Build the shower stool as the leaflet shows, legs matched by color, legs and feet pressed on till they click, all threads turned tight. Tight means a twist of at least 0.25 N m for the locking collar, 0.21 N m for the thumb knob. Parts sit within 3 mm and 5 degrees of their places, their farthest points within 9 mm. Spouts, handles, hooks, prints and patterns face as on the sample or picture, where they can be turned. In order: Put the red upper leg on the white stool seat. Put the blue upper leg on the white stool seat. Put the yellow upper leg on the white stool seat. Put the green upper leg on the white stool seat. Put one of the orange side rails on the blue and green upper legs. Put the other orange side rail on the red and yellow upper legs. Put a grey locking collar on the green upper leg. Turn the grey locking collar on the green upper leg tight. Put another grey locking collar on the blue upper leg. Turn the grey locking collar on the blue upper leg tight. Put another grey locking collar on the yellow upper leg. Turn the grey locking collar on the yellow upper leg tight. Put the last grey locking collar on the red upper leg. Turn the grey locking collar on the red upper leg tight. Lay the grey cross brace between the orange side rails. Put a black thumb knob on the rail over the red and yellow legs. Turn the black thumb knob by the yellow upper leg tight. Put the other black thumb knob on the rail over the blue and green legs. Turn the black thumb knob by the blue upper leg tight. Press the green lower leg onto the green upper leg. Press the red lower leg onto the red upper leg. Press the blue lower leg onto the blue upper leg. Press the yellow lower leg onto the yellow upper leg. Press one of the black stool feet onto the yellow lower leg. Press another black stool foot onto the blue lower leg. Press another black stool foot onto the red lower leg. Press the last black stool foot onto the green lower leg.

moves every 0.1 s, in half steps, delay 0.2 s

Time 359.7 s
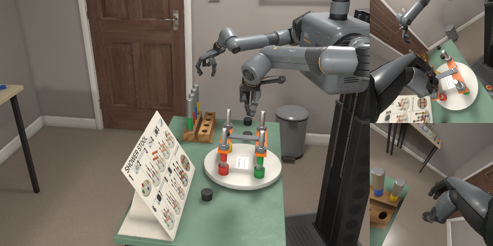C527 R524668718500600500407500538049t517514624i526579624m506580625r487541567e636623725 L558646565499600499497499400022t517474624i525436625m506435624r486457556e616575480

L541528550501538498500t502480494i499510497
L538544545501536498500e443526522
L535564542500536500500e439532528
L527580535502532501500e444542527
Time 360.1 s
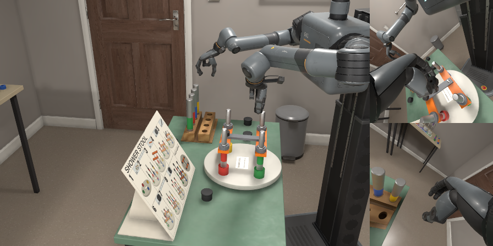C527 R524668718500600500407500538049t517514624i526579624m506580625r487541567e636623725 L567651576499600499469499405022t517474624i525436625m506435624r486457556e606579483

L518586522502522501500t502479494i499511497e458550523
L511578512500512500500e473540515
L505562504500506500500
L502538501
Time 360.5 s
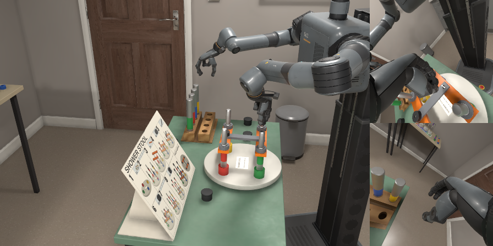C527 R524668718500600500407500538049t517514624i526579624m506580625r487541567e636623725 L572668583500600500450500413022t517474623i525436625m506434624r486457556e594588489

L501516498
hold
hold
Lt502480494
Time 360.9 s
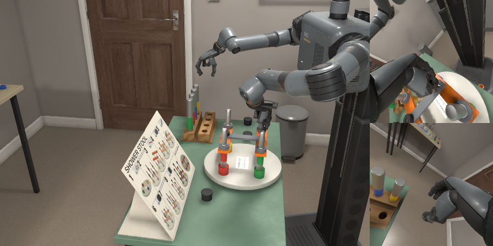C527 R524668718500600500407500538049t517514624i526579624m506580625r487541567e636623725 L572675583500600500449500414022t516474623i525436625m506434624r486457556e592593490

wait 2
L502502501
L502506499
L501510498
L499510498
L500510500
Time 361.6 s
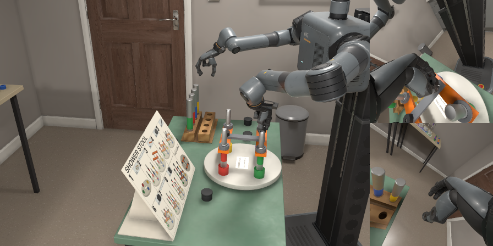C527 R524668718500600500407500538049t517514624i526579624m506580625r487541567e636623725 L572676583500600500449500414022t516474623i525436625m506434624r486457556e592593490

L500512500
L500512500
L500510500
L500510500
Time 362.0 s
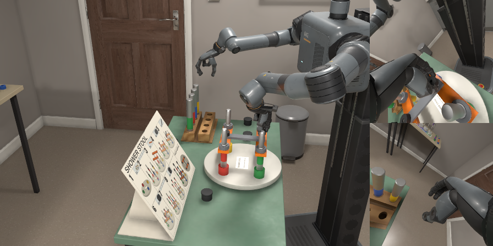C527 R524668718500600500407500538049t517514624i526579624m506580625r487541567e636623725 L572678583500600500449500414022t516474623i525436625m506434624r486457556e591594490

L500510500
hold
hold
hold
